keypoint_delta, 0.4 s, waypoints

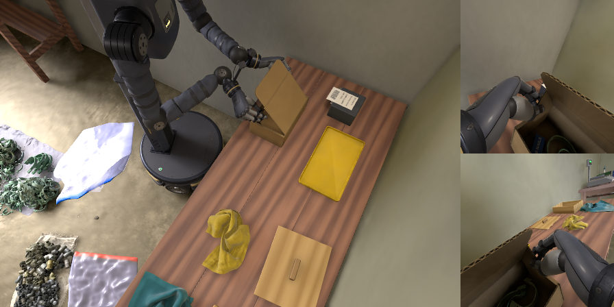R 99 968 663, 81 54 -22, -13 -20 -97, 0, tips 17 38 124, 25 55 127, 6 49 124, -10 43 56, -22 42 51. L 209 970 847, 58 54 -61, -79 20 -58, 0, tips 17 -40 124, 24 -57 127, 6 -51 124, -10 -43 56, -22 -42 51. Base. Camera 1915, -2 89 46, 100 3 0

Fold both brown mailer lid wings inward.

R519473491486523511487525511t496519492i496484494m500498498r500500500l501499501 L517473486482521508483523507t496481492i497516494m500504498r500500500l500500500 B500500500
